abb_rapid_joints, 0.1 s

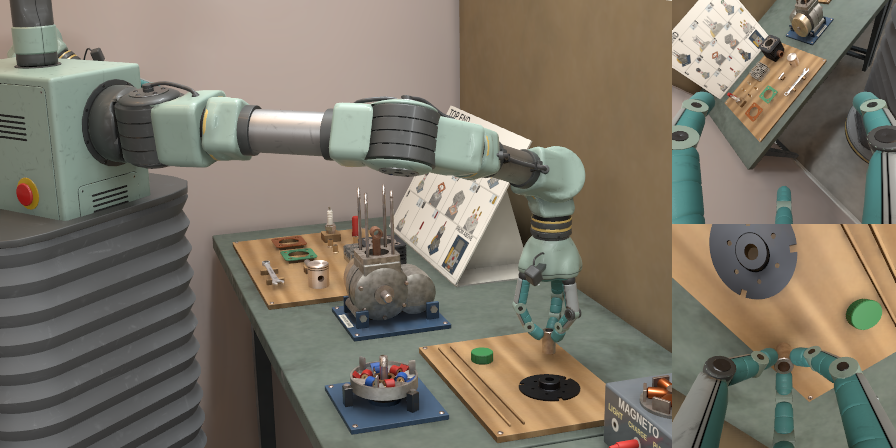R joints 96 78 -120 64 -101 81 71, 388 -670 58, 0 0 -100, 35 94 0, 16, tips 0 -16 146, 14 8 147, -14 8 147. L joints 41 55 -3 131 -113 110 -131, 397 212 308, 30 -69 -66, -92 -40 0, 142, tips 0 82 147, 71 -41 147, -71 -41 147. Torso joints 371. Base. Camera -1007 -1310 669, 77 57 -28, 59 -81 -4
T_ROB_R: MoveAbsJ [96.3,78.0,-120.5,64.4,-100.8,81.4,70.9], vmax, fine, tool0;
T_ROB_R: g_MoveTo 15.7;
T_ROB_R: Set_thumb [0.0,-15.8,146.5];
T_ROB_R: Set_index [13.5,7.7,146.7];
T_ROB_R: Set_middle [-14.0,8.1,146.6];
T_ROB_L: MoveAbsJ [40.7,54.6,-3.3,130.9,-113.1,109.9,-130.7], vmax, fine, tool0;
T_ROB_L: g_MoveTo 142.1;
T_ROB_L: Set_thumb [0.0,82.0,146.6];
T_ROB_L: Set_index [71.1,-41.1,146.5];
T_ROB_L: Set_middle [-71.1,-41.0,146.5];
Set_torso [371.0];
Set_base [0.0,0.0,0.0];

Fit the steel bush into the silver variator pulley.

T_ROB_R: MoveAbsJ [107.0,86.4,-119.2,77.9,-114.6,93.4,71.7], vmax, fine, tool0;
T_ROB_R: g_MoveTo 0.1;
T_ROB_R: Set_thumb [0.0,-11.0,144.3];
T_ROB_R: Set_index [6.7,4.3,143.6];
T_ROB_R: Set_middle [-7.3,4.7,143.5];
T_ROB_L: MoveAbsJ [40.6,54.6,-3.1,131.0,-113.0,109.9,-130.7], vmax, fine, tool0;
Set_base [0.1,0.1,0.0];
